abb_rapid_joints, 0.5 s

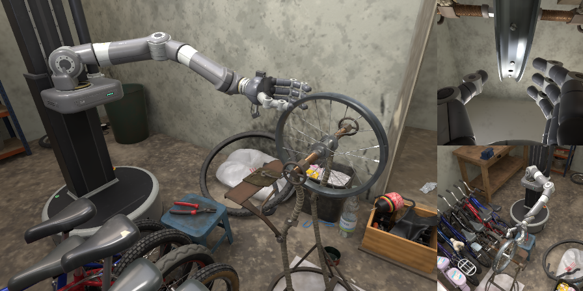R joints -58 84 -69 71 53 -14 -60, 949 269 856, 99 -6 -10, 6 100 1, 81, tips 0 -53 176, 30 47 178, 0 52 178, -30 47 178. Torso joints 577. Camera 1278 -492 1125, -58 68 -46, 78 63 -6
MoveAbsJ [-58.3,83.7,-69.4,70.7,53.0,-14.5,-59.9], vmax, fine, tool0;
g_MoveTo 81.5;
Set_thumb [0.0,-53.2,175.5];
Set_index [30.3,47.5,177.6];
Set_middle [0.0,51.6,178.3];
Set_ring [-30.3,46.5,178.0];
Set_torso [576.5];

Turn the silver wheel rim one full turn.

MoveAbsJ [-62.7,80.4,-67.6,78.0,50.9,-17.6,-58.2], vmax, fine, tool0;
g_MoveTo 80.1;
Set_thumb [0.0,-53.2,175.8];
Set_index [30.3,50.7,177.8];
Set_middle [0.0,50.8,177.8];
Set_ring [-30.3,49.9,177.8];
